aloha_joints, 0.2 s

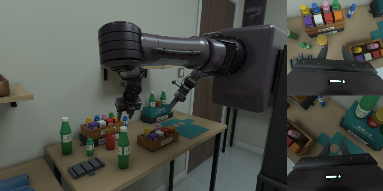R joints 62 61 -74 108 -49 -14 -98, 537 -165 145, 42 39 -82, 68 -73 0, 33. L joints 104 80 -118 126 -44 -21 -70, 482 259 177, 53 -18 -83, -31 -95 1, 46. Torso joints 824. Base. Camera -181 748 458, 72 -66 -20, -67 -74 3
[1.808, 1.394, -2.062, 2.208, -0.773, -0.359, -1.228, 0.42, 1.074, 1.070, -1.289, 1.893, -0.857, -0.236, -1.702, 0.30, 0.824, 0.000, 0.000, 0.000]

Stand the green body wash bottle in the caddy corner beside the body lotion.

[1.799, 1.439, -2.045, 2.197, -0.809, -0.421, -1.138, 0.42, 1.074, 1.070, -1.289, 1.892, -0.858, -0.236, -1.702, 0.30, 0.824, 0.000, 0.000, 0.000]
